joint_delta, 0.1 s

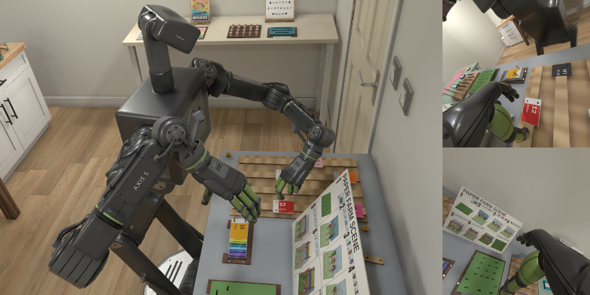R joints 120 86 -70 137 100 -99 51, 302 -308 420, 0 0 -100, 100 0 0, 96, tips 15 -12 123, 21 106 124, 4 106 125, -13 107 122, -28 104 102. L joints 54 34 -66 94 98 -86 -77, 378 89 95, -2 0 -100, 64 77 -1, 65, tips 15 -6 124, 24 -87 126, 6 -87 126, -10 -40 66, -21 -39 59. Torso joints 474. Base. Camera 506 -874 1069, -27 73 -63, 95 30 -7

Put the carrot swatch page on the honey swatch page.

L497545536445508523499501t500500500i500500500m500500500r500500499l500500500 B500500500
